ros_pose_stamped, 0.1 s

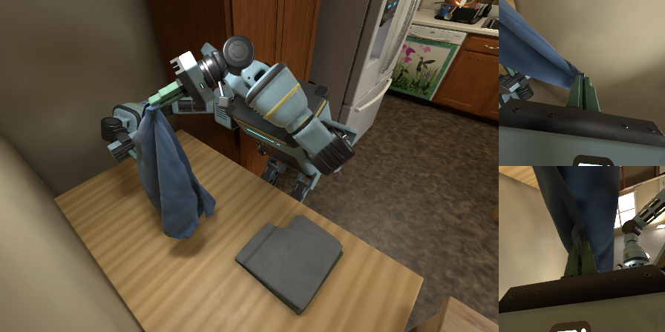R 603 -164 1102, 4 99 -14, -100 5 8, 3. L 583 13 1372, 82 -45 -34, 43 10 90, 3. Base. Camera 818 499 1644, -54 -49 -69, -66 75 -2
right_pose: {position: {x: 0.6028, y: -0.1645, z: 1.1022}, orientation: {x: -0.501, y: 0.565, z: 0.473, w: 0.453}}
right_gripper: {position: 0.0032}
left_pose: {position: {x: 0.5832, y: 0.0127, z: 1.3716}, orientation: {x: 0.635, y: 0.516, z: 0.215, w: 0.533}}
left_gripper: {position: 0.0027}
base: {forward: 0.0000, left: 0.0000, turn_left: 0.000}

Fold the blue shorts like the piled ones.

right_pose: {position: {x: 0.5837, y: -0.1659, z: 1.1252}, orientation: {x: -0.484, y: 0.580, z: 0.472, w: 0.454}}
right_gripper: {position: 0.0004}
left_pose: {position: {x: 0.5900, y: 0.0192, z: 1.3708}, orientation: {x: 0.660, y: 0.495, z: 0.254, w: 0.506}}
left_gripper: {position: 0.0000}
